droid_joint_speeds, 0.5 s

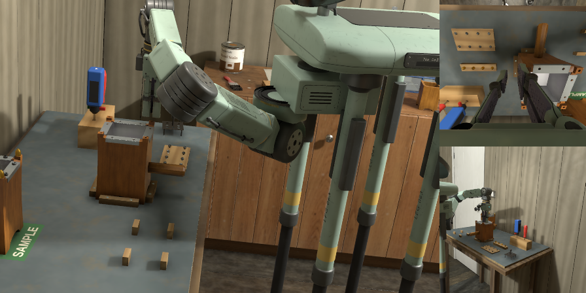R joints -40 115 60 122 53 99 103, 506 -171 217, 0 1 -100, 26 97 1, 20. Torso joints 618. Base. Camera 743 1423 816, -24 -89 -39, -97 21 10

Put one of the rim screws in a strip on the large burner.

[0.43, -0.23, 0.32, 0.25, 0.35, -0.20, -0.49, 0.83, -0.001, 0.000, 0.000, 0.000]
